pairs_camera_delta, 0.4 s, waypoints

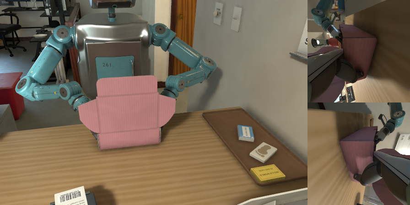R -215 134 936, 11 95 -28, 99 -7 14, 4, tips 15 40 122, 19 58 123, 4 59 124. L 16 117 974, 13 95 -28, 98 -9 17, 4, tips 14 -40 122, 20 -58 123, 4 -59 124. Base. Camera 593, 1 -88 -47

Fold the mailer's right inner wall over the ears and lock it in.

R: position x=-28 y=-6 z=+13 rotation rx=+0.3 ry=+0.0 rz=-0.1 grip=-4 thumb thumb_x=+5 thumb_y=+27 thumb_z=-14 index index_x=+0 index_y=-14 index_z=-6 middle middle_x=+1 middle_y=-8 middle_z=-3 | L: position x=-31 y=-6 z=+13 rotation rx=+0.1 ry=+0.0 rz=+0.1 grip=-4 thumb thumb_x=+4 thumb_y=-27 thumb_z=-14 index index_x=+0 index_y=+14 index_z=-6 middle middle_x=+1 middle_y=+9 middle_z=-4
